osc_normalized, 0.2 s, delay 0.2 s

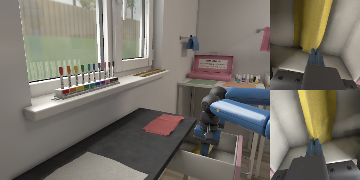R 357 -147 725, 5 0 -100, 100 0 5, 2. L 359 35 726, 5 1 -100, -100 1 -5, 2. Base. Camera 260 771 1163, 48 -84 -23, -87 -50 0

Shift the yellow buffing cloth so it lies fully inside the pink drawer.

[0.007, -0.003, 0.003, 0.000, 0.000, 0.000, 1.00, 0.000, 0.000, 0.000, 0.000, 0.000, 0.000, 1.00, 0.000, 0.000, 0.000]
